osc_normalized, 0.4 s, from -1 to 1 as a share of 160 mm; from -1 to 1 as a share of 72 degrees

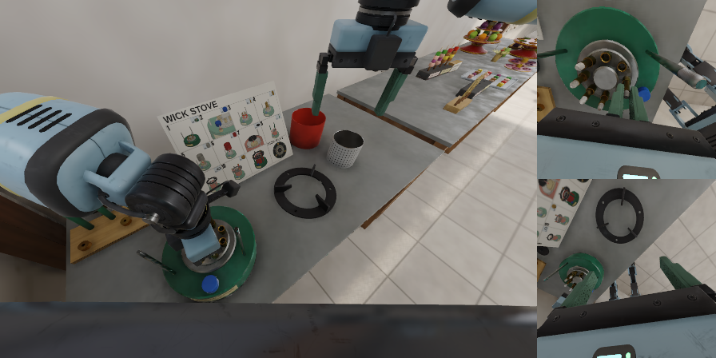R 499 -147 373, 0 0 -100, 0 -100 0, 110. L 318 130 151, 0 1 -100, -84 -54 0, 11. Base. Camera 183 0 544, 64 0 -77, 1 -100 0

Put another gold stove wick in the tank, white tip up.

[0.000, 0.000, 0.000, 0.000, 0.000, 0.000, -1.00, 0.001, -0.002, -0.059, 0.000, 0.000, 0.000, 0.89, 0.000, 0.000, 0.000]
